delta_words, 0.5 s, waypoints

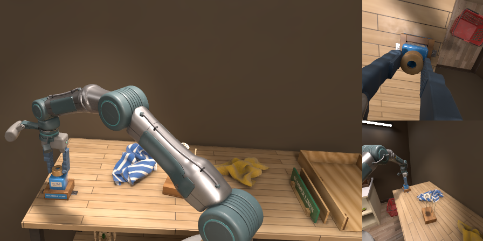R -421 745 1046, -1 100 0, -100 -1 8, 41. Base. Camera 853, 4 44 90, 100 -8 0

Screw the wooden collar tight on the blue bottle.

R right 14 down 3 away 17 cw 60 close 39 B500500500
